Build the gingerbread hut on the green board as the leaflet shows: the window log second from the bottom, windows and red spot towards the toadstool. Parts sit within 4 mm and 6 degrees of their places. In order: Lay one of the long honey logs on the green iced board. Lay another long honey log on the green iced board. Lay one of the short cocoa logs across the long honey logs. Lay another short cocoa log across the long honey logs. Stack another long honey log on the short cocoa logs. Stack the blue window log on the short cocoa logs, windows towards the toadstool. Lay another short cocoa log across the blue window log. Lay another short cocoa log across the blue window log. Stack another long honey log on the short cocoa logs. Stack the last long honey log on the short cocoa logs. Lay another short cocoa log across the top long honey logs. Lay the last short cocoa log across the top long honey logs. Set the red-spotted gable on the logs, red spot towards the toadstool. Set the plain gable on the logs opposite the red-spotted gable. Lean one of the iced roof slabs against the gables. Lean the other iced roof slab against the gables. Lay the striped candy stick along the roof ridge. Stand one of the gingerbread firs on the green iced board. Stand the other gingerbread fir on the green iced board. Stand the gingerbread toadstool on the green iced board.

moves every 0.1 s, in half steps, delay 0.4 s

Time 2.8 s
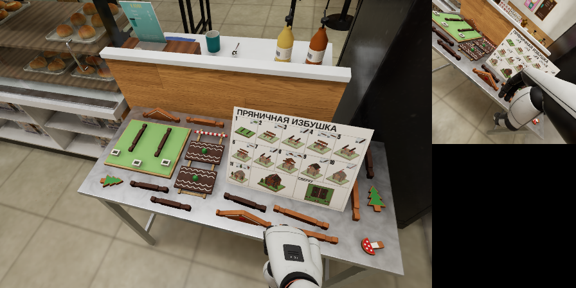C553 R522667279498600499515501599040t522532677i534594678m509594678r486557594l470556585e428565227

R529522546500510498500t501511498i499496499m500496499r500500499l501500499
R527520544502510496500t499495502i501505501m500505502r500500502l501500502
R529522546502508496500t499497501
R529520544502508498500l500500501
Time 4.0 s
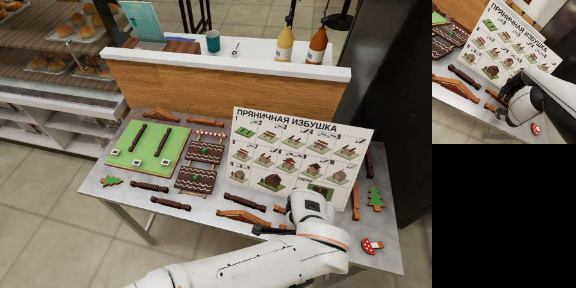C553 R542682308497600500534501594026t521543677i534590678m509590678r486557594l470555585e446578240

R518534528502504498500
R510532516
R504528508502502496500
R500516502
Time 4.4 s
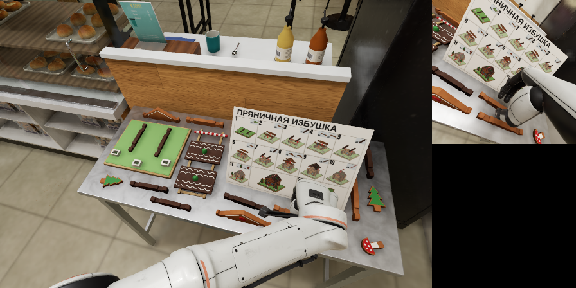C553 R548689318497600499538502592026t521543677i534590678m509590678r486557594l470555585e452585246

R498506500
hold
hold
hold
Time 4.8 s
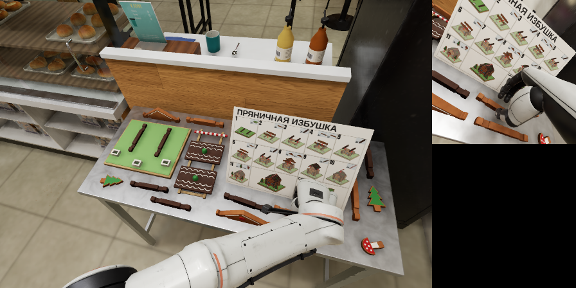C553 R550696321498600500540501592026t521543677i534590678m509590678r486557594l470555585e456591249

hold
R498496498
R498496496
hold
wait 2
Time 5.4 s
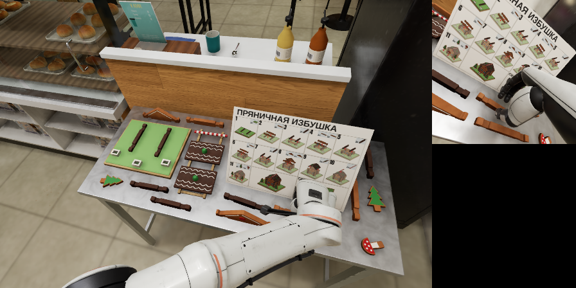C553 R550696321499600500540500592026t521543677i534590678m509590678r486557594l470555585e456591249

R502504498
R506512498
R504524498
R500532498t500503500i500497500m500497500
R498528498t500506500i500495500m500494500
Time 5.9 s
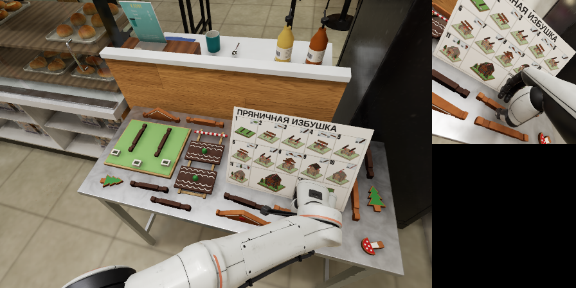C553 R550696321499600500540500592026t521543677i534590678m509590678r486557594l470555585e456590249

R498518500
R498506500t500501500i500499500m500499500
Rt500504499i499498500m500498499r500500499l500500499
Rt501509498i499495499m500495498r500500496l501500496
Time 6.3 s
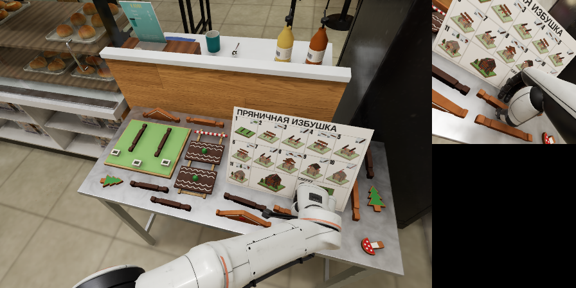C553 R551702320499600500540501592023t521544677i534589678m509589678r486557594l470555585e458593249

Rt501513496i499493498m500493497
R498494498r500500496l501501496
R496478500t501512497i499494498m500494498r500500496l501501496
R490460502t501511497r500500496
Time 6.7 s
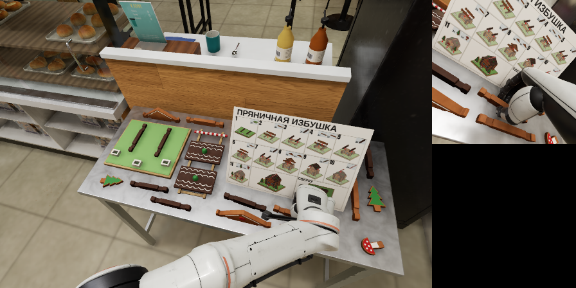C553 R551704321499600500540500592014t521549676i533585678m509585678r486557593l470555584e458594250

R468448512r500501496l500501497
R442446521r499501496l500501497
R418454531500498500500
R405464537t501509497r499501496l500501497
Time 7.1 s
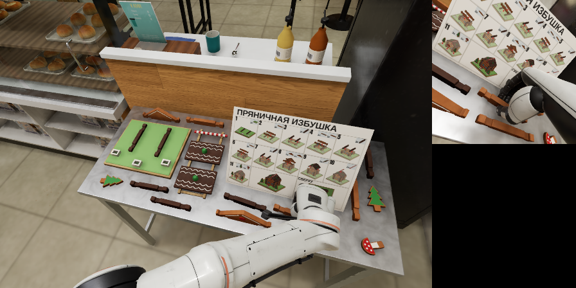C553 R551701321499600500540500592011t522551676i534584678m509584678r486557587l470556579e458593249

R401474539i499495499m499495498
R399474541500496502500r500502498l500501498
R401478545r500502499
R403482551
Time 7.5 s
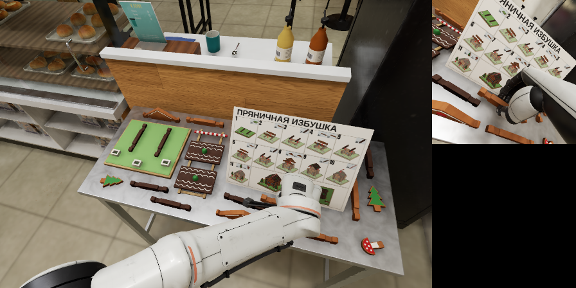C553 R537691326499600501540499592011t522551676i534584678m509583678r486558583l470558575e449583249

R403484553498496502500r499502499
R407486553t500508498
R407488557
R409492559500496500500i499496498
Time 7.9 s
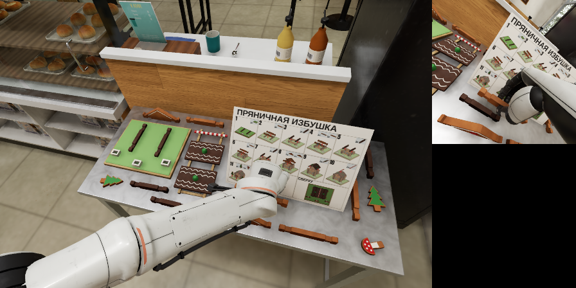C553 R516686336499600501538499592011t522551676i533584678m508583678r486560580l469559573e436574249

R409494561502496502500
R411494563502496502500t501508498i500497499m500497499
R411494563t501509497i500496499m500496498
R411496565t501510497i500495499m500495498
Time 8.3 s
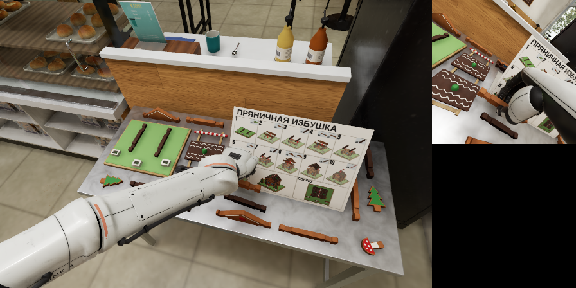C553 R495684348499600500537500593012t521550676i533583678m508583678r485561580l469559573e426570251

R415496565500496500500
R413498569
R415498569
R415498571502498500500
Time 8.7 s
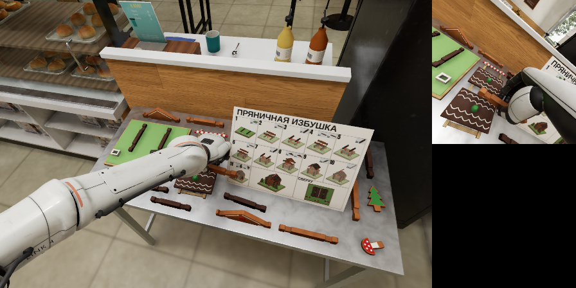C553 R476683362499600500534500594011t521551676i534584678m509583678r485561580l469559573e419569255

R417498569502496500500t501508498i499496499
R417498571m500496498
R421500571502498500500t500507498
R419500575502496502500
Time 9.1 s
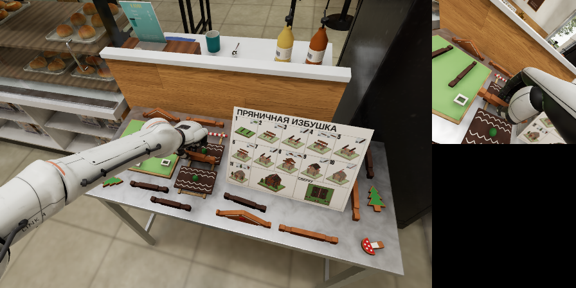C553 R458683378499600499533501595011t521551676i534584678m509583678r485561580l469559573e414570261

R421502577t500506498i499497498
R425504577502498500500i499497499
R427504577502498500500m500497499
R427504577502496500500t501511497i499495499m500495498
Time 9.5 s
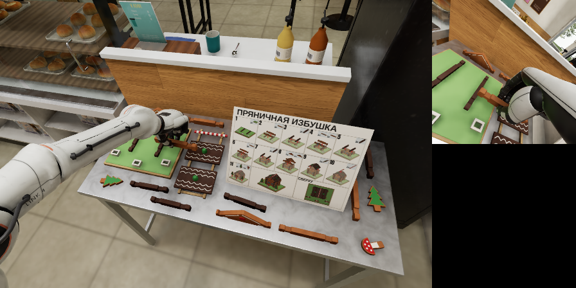C553 R440684394499600499531501595012t521550676i534584678m509583678r485561580l469559573e409575270

R435508567t501512497i499494498
R445514557m499494498
R461520543
R476524526504498500500t501510497i500495498
